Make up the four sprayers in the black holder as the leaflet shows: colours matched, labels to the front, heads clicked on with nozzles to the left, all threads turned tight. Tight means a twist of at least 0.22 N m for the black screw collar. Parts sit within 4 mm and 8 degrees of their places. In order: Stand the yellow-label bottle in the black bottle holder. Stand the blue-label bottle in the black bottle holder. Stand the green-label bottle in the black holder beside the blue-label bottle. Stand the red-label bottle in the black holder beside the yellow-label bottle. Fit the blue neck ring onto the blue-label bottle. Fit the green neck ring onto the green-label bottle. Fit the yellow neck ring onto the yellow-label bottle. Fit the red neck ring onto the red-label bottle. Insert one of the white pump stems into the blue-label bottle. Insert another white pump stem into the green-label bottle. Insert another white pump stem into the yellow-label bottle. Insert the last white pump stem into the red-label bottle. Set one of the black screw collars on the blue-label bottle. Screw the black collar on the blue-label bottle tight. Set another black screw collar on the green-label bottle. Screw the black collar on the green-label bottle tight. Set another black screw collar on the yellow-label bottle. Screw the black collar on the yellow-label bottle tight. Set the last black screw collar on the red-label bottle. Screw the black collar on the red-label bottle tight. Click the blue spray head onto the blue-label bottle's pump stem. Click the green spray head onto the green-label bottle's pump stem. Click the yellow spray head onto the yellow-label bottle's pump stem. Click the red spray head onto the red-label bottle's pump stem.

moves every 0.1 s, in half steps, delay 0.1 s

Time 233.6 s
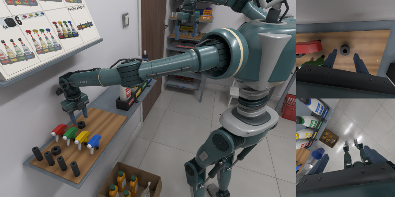C534 R552563498500600499588501548110e625520517 L418640412501600500559499581052e486564387

L500500500
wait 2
L500518500499500502500
L498536499
L497542501
L497536501
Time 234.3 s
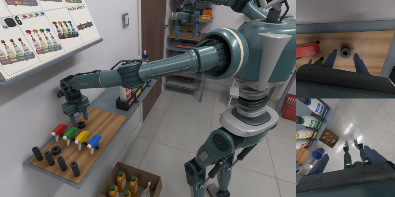C534 R552563498500600499588501548110e625520517 L418644411500600500559500581052e486565389

L500522500
hold
hold
L500500500500500500474
hold
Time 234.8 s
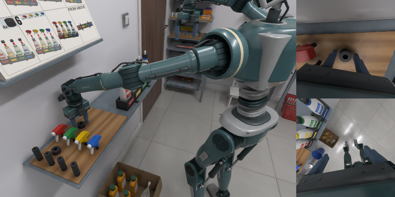C534 R552563498500600499588501548110e625520517 L418648411500600500559500581052e486568392

hold
hold
hold
hold
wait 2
L504482502500498500500
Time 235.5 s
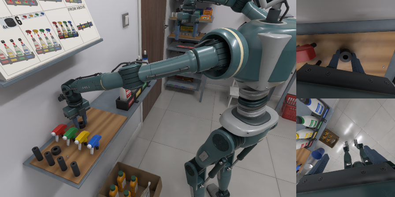C534 R552563498500600499588501548110e625520517 L418648411500600500559500581034e486568392

L514466504499494502500
L535456510499486502500
L560454518500480500500
L579454524501474498500
L589452531501470498500
